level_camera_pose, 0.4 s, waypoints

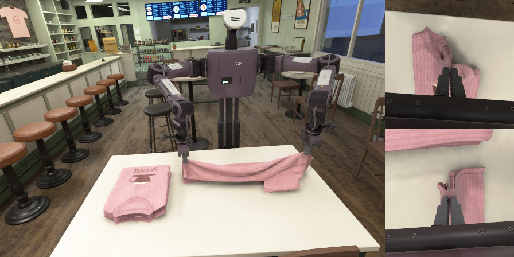R -76 589 910, 0 99 17, -1 -17 99, 4. L 517 588 920, 0 99 17, 1 17 -99, 3. Base. Camera 752, -3 42 91, 100 7 0
R481647477500599517499483599004 L629647480500599517501517401003 B500500500

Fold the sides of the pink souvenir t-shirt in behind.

R481637489500599517499483599001 L629636492500598518501518402001
